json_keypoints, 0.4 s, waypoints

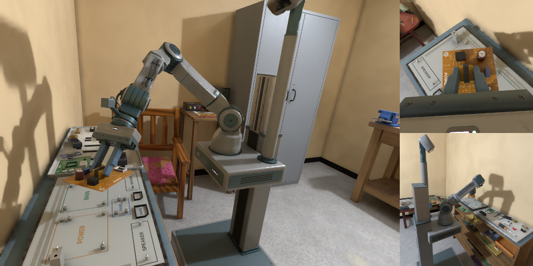R 601 332 146, 43 57 -70, 80 -60 1, 25. Base. Camera 574 871 417, -38 -88 -30, -93 37 9
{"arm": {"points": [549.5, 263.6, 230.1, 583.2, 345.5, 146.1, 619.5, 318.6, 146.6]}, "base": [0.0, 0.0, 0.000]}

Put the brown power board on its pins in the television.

{"arm": {"points": [562.7, 276.9, 201.1, 603.3, 370.5, 135.6, 632.1, 352.4, 136.4]}, "base": [-0.1, 0.0, 0.000]}
